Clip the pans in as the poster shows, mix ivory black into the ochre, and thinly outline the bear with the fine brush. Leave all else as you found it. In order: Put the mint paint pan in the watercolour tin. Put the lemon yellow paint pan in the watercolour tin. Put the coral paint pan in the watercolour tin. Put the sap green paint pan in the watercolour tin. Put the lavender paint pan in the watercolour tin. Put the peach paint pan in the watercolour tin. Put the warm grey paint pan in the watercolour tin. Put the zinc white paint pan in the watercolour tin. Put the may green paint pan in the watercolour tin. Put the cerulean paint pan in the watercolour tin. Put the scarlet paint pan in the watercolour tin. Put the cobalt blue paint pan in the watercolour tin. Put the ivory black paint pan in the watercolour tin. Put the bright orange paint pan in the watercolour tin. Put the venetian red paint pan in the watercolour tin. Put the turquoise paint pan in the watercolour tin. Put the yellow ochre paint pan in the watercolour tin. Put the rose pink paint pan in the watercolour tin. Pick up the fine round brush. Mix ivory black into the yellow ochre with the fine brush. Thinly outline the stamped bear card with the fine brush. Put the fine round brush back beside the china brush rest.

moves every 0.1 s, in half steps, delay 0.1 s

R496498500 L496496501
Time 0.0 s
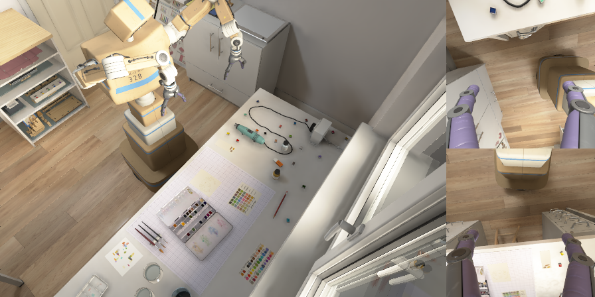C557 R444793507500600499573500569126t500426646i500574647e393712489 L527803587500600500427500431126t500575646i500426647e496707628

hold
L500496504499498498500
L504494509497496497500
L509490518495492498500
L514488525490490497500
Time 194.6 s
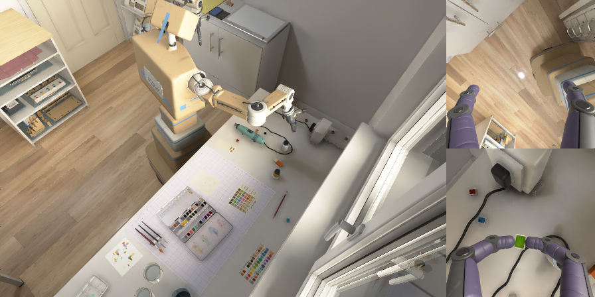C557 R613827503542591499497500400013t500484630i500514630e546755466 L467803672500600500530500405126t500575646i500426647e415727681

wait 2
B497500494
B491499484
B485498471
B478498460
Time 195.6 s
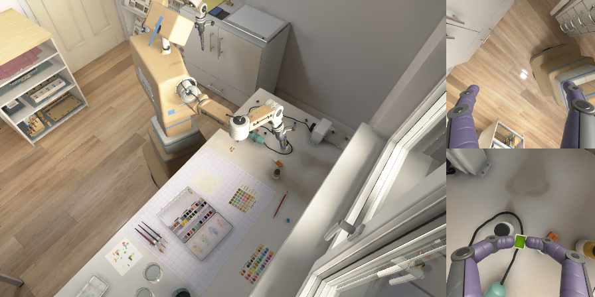C557 R593827468541591492481500402013t500484630i500514630e521755442 L475803658500600500514500401126t500575646i500426647e425726676

B456497419
B456497417
B455498417
B456498418
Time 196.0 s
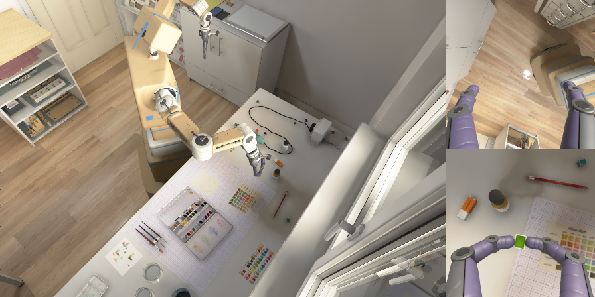C557 R550827420538591482457500410013t500484630i500514630e468755411 L483803633500600500489500401126t500575646i500426647e441727661

B457498421
B461498427
B464498435
B468498442
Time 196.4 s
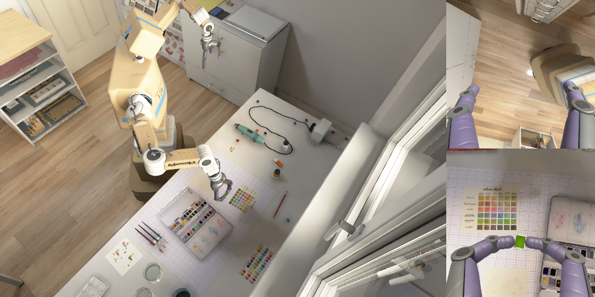C557 R509827392534591475440500420013t500484630i500514630e434755400 L485803614500600500470500405126t500575646i500426647e448727651

B475498453
B481498464
B487498476
B493499488
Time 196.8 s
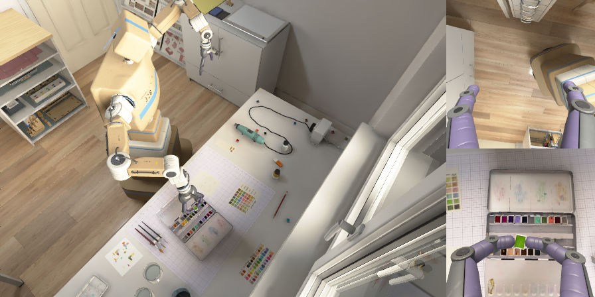C557 R477827376530591471430500429013t500484630i500514630e403755395 L484803599500600500457500410126t500575646i500426647e453727642

hold
hold
hold
hold
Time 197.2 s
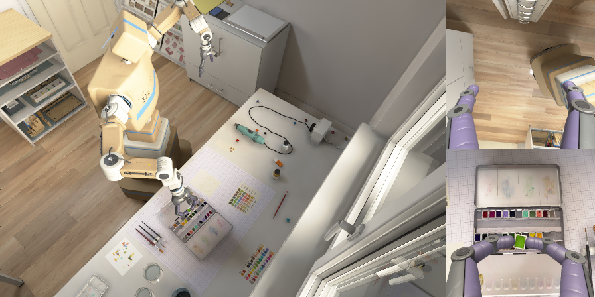C557 R472827374529591470428500430013t500484630i500514630e398755394 L484803597500600500455500411126t500575646i500426647e453727640

R493518499500492500500
R491540495500484500500
R487560490500478500500
R487564490499476498500
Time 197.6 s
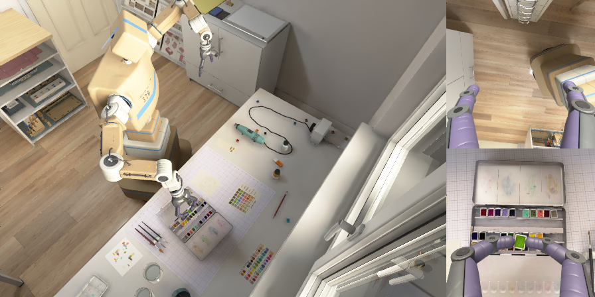C557 R471833374531591472433500426013t500484630i500514630e396758393 L484803597500600500455500411126t500575646i500426647e453727640

R488556492499480498500
R490536496499486498500
R494516500
hold
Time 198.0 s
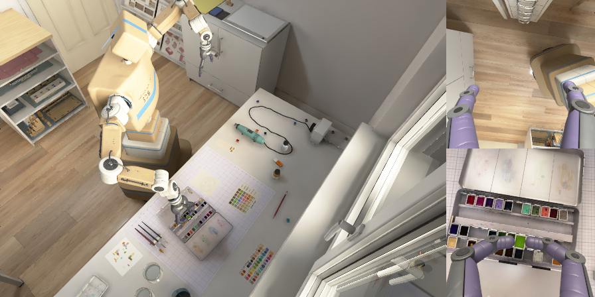C557 R469843372534591476442500418013t500484630i500514630e394760393 L484803597500600500455500411126t500575646i500426647e453727640

hold
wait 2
R498496501
R496496500
hold
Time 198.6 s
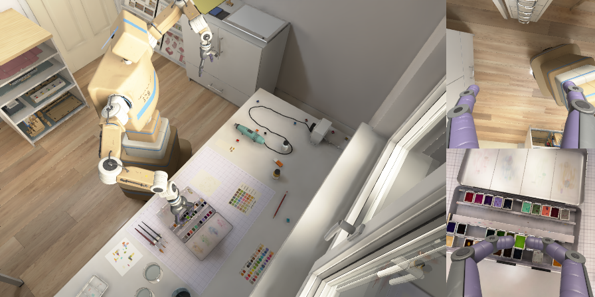C557 R469844372535591476443500418013t500484630i500514630e394761393 L484803597500600500455500411126t500575646i500426647e453727640

hold
hold
R499504503
R499514503
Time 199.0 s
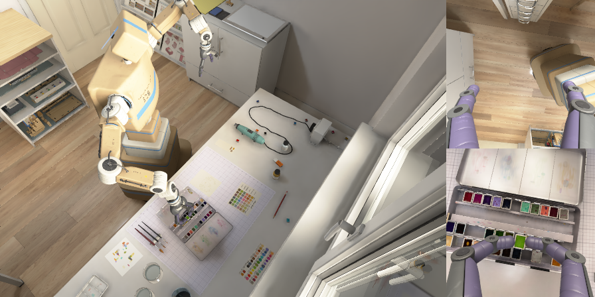C557 R469844372535591476443500418013t500484630i500514630e393761393 L484803597500600500455500411126t500575646i500426647e453727640

R499514503
R499508503
hold
hold
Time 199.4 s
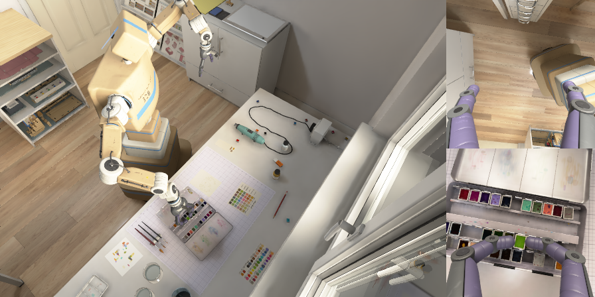C557 R469847372535591476443500418013t500484630i500514630e394762393 L484803597500600500455500411126t500575646i500426647e453727640

hold
Ri500499500
Rt500499500i500499500
Rt500498500i500502500
Rt500498500i500502500
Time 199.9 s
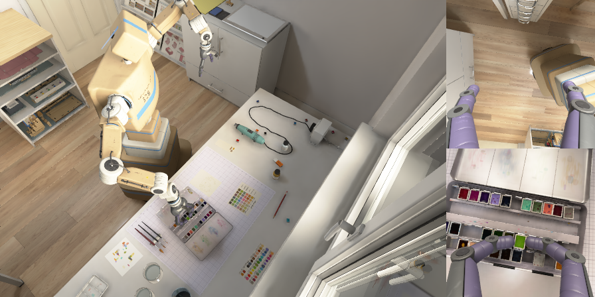C557 R469847372535591476443500418014t500483630i500514631e394762393 L484803597500600500455500411126t500575646i500426647e453727640

hold
Ri500502500
Ri500502500
hold
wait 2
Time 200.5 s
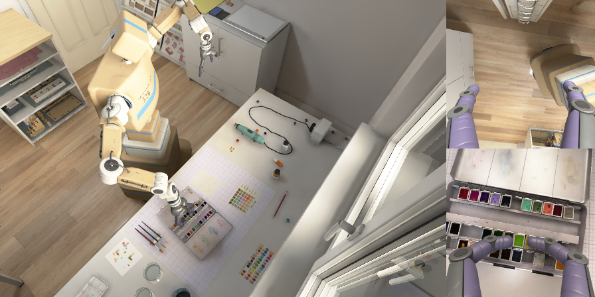C557 R469847372535591476443500418019t500482630i500517631e394762393 L484803597500600500455500411126t500575646i500426647e453727640

R499494503t500502500i500498499
R499492503t500504499i500495498
R499492503t500505500i500495500
R500494504i500496501
Rt500503501
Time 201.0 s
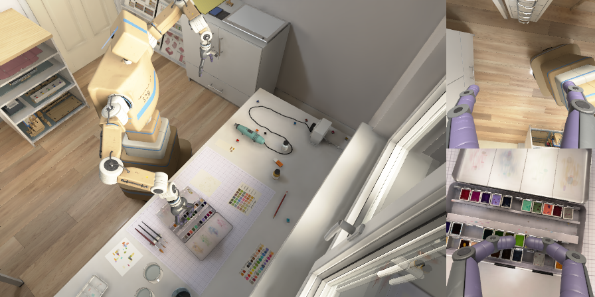C557 R469847372535591476443500418011t500486629i500513630e394761393 L484803597500600500455500411126t500575646i500426647e453727640

Rt500503500i500495500
Rt500503500i500495500
Rt500504500i500495500
Rt500504500i500495500
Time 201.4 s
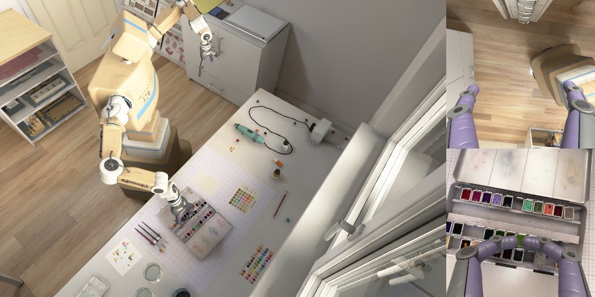C557 R469847372535591476443500418001t500490630i500508631e394761393 L484803597500600500455500411126t500575646i500426647e453727640

Rt500504500
Rt500504500
Rt500501499i500497498
R498500501t500501498i500495497
R498502501500502500500t500501498
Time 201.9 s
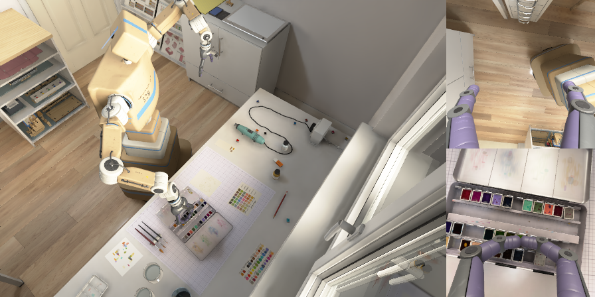C557 R469847372535591476443500418000t500493631i500506632e394761393 L484803597500600500455500411126t500575646i500426647e453727640

R498500501500508500500t500502499
R499498503500510500500
Rt500503499i500495498
R499500503t500502499i500496498
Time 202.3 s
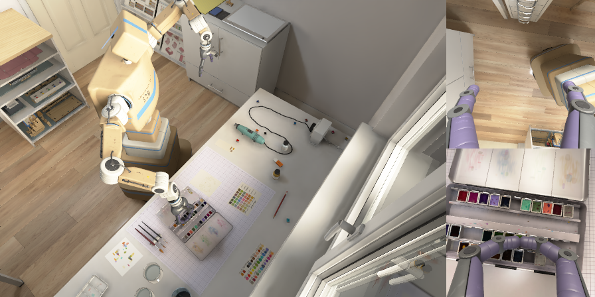C557 R469847372534591475440500420000t500492630i500505631e395761393 L484803597500600500455500411126t500575646i500426647e453727640

R499502503
R498502501t500502499i500495498
Rt500503499
Ri500494497
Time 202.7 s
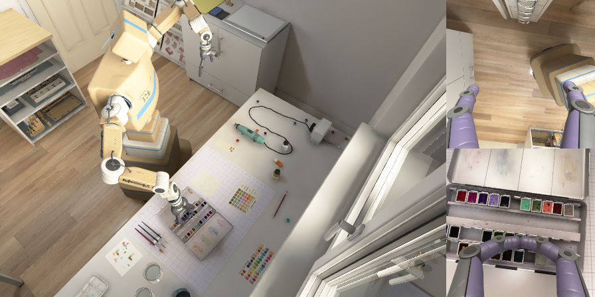C557 R469848372534591474439500421000t500493629i500505630e395762393 L484803597500600500455500411126t500575646i500426647e453727640

Ri500493497
Rt500504498
R499494503
R499478503
R499458503t500503499i500495497
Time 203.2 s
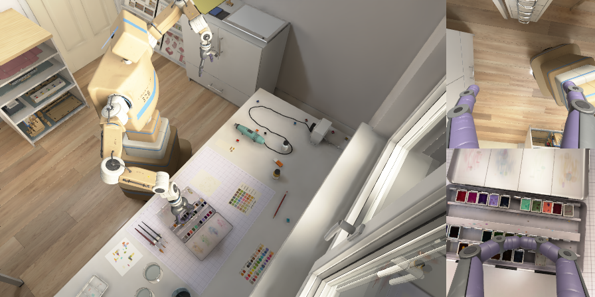C557 R469848372533591474439500421000t500493629i500505631e395761393 L484803597500600500455500411126t500575646i500426647e453727640

R498438501t500500499i500500498
R496432501t500494500i500507499
R499434503t500492501i500509500
R499440503t500492501i500509501
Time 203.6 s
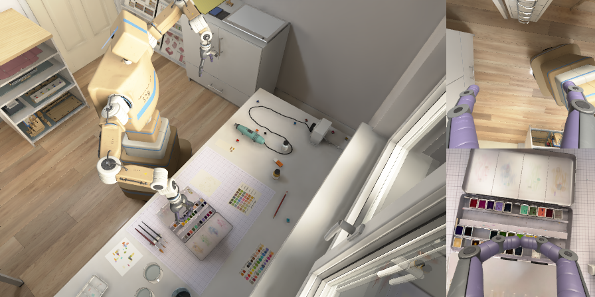C557 R469837372534591474439500421000t500491629i500507630e393760393 L484803597500600500455500411126t500575646i500426647e453727640

R498450501
R499466503
R501482502
hold
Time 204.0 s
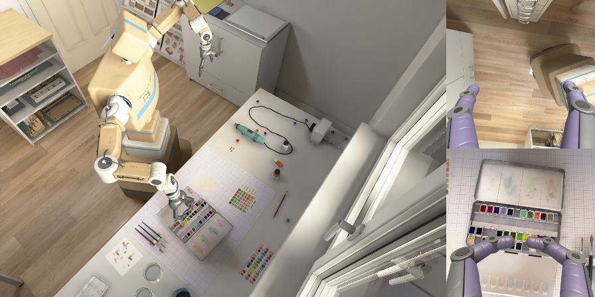C557 R469828372534591474439500420015t500483630i500515631e392758393 L484803597500600500455500411126t500575646i500426647e453727640

hold
hold
B500499501
B501497508
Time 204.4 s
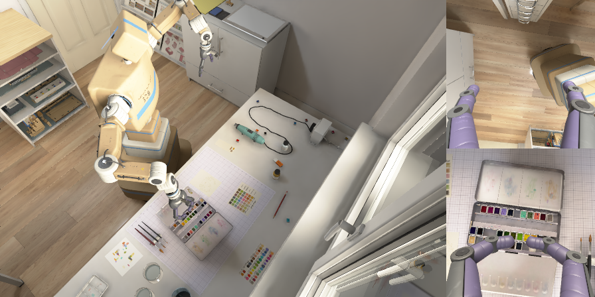C557 R469827372534591474439500421016t500483630i500515631e393758393 L484803597500600500455500411126t500575646i500426647e453727640

B504494518
B506490528
B508487537
B511484546
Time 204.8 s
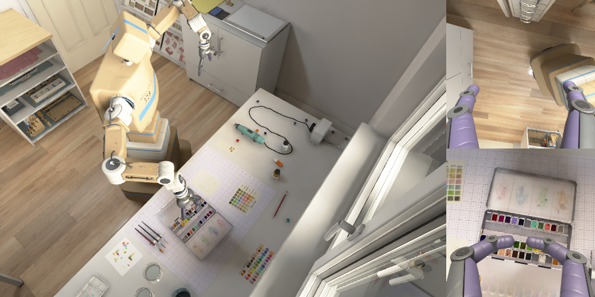C557 R480827374535591476444500417016t500483630i500515631e401758391 L482803600500600500460500408126t500575646i500426647e449727641

B513481554
B515478562
B516476570
B517474574
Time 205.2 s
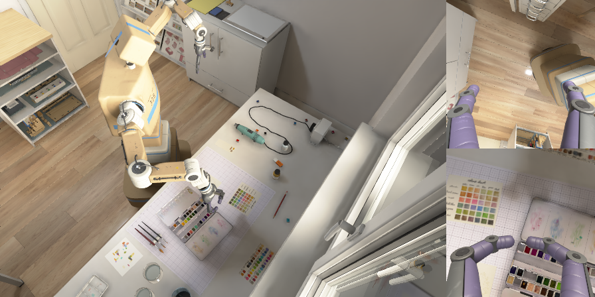C557 R510827383538591482458500409016t500483630i500515631e427757387 L475803606500600500476500403126t500575646i500426647e437727641

B519472580
B520471583
B521471585
B521471586
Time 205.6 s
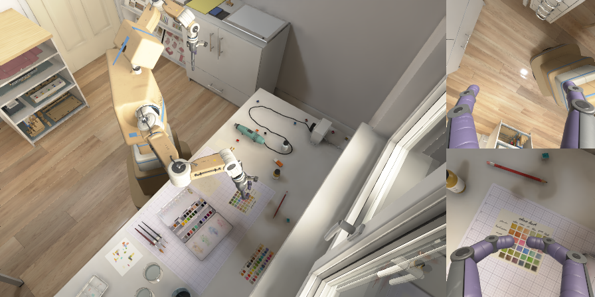C557 R548828404541591492480500402016t500483630i500515631e465757389 L463803613500600500498500400126t500575646i500426647e419727639

B521471586
B520471585
B520472581
B519472579
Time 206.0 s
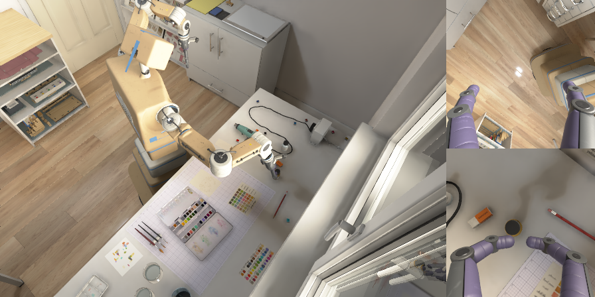C557 R582827435542591502504500400016t500483630i500515631e506757400 L450803618500600500523500403126t500575646i500426647e400727632

B518474575
B516476570
B515479562
B513481555
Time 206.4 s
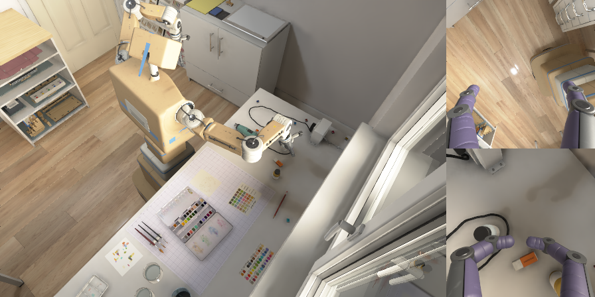C557 R605828467541591510525500403016t500483630i500515631e538757418 L438803619500600500542500409126t500575646i500426647e386727622

B511484546
B508487537
B506491527
B504493518
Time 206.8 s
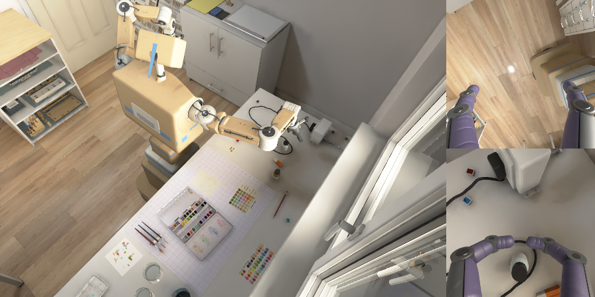C557 R616827490539591516537500407016t500483630i500515631e559757435 L430803618500600500554500416126t500575646i500426647e377727614

hold
hold
hold
hold
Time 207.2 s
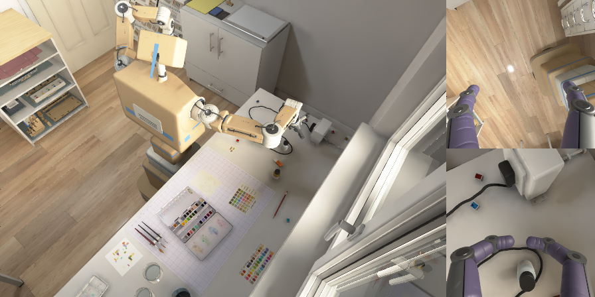C557 R617827493539591516538500408016t500483630i500515631e561758437 L429803618500600500555500416126t500575646i500426647e376727613

hold
R500504515498490501500i500501500
R500512532499478503500t500498500i500503500
R502520549499466503500
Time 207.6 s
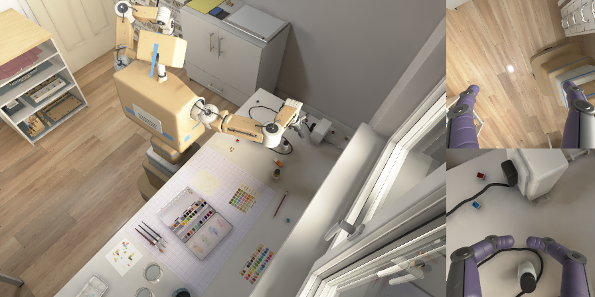C557 R617828495538591517543500409016t500483630i500516631e561757438 L429803618500600500555500416126t500575646i500426647e377727613

R504524554499462503500t500497500i500503500
R504526559500458500500
R504526559500458500500t500498500i500502500
R503526557502460499500
